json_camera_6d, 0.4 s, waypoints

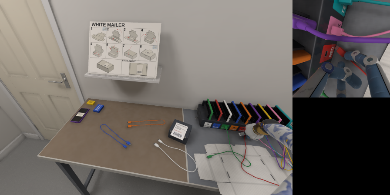R 642 232 845, 22 37 90, -34 90 -29, 24, tips 0 28 100, 13 9 146, -14 8 145. Base. Camera 722, 0 -80 -60
{"arm": {"position": [0.642, 0.232, 0.845], "rotation": [0.914, 0.242, -0.325, -0.339, 0.895, -0.289], "gripper": 0.024, "thumb": [0.000, 0.028, 0.100], "index": [0.013, 0.009, 0.146], "middle": [-0.014, 0.008, 0.145]}, "base": [0.000, 0.000, 0.000]}

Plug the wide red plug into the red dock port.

{"arm": {"position": [0.642, 0.230, 0.844], "rotation": [0.914, 0.241, -0.325, -0.339, 0.895, -0.289], "gripper": 0.024, "thumb": [0.000, 0.028, 0.102], "index": [0.013, 0.008, 0.147], "middle": [-0.013, 0.008, 0.146]}, "base": [0.000, 0.000, 0.000]}
